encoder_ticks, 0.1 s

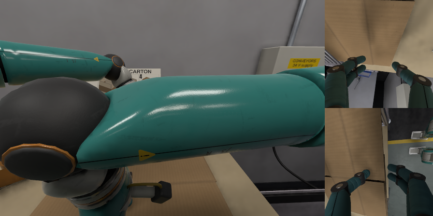R joints 72 15 -78 102 -131 94 99, 351 70 26, 26 -2 -96, -96 -3 -26, 39, tips 0 -29 145, 12 27 147, -12 27 147. L joints 75 30 -59 56 -80 70 35, 568 14 87, -5 -55 -84, 100 3 -8, 59, tips 0 39 146, 12 -38 147, -12 -38 147. Torso joints 482. Base. Head 0 20. Camera 201 0 298, 94 0 -34, 0 -100 0
2872,2214,1159,3211,554,3117,3170,39,0,-29,145,12,27,147,-12,27,147,2899,2388,1378,2689,1136,2842,2447,59,0,39,146,12,-38,147,-12,-38,147,482,0,0,2048,2047,2276

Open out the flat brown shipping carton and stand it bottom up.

2878,2210,1158,3184,540,3099,3157,39,0,-28,146,12,28,147,-12,28,147,2891,2402,1380,2698,1140,2845,2439,60,0,39,146,12,-38,147,-12,-38,147,482,0,0,2048,2047,2276
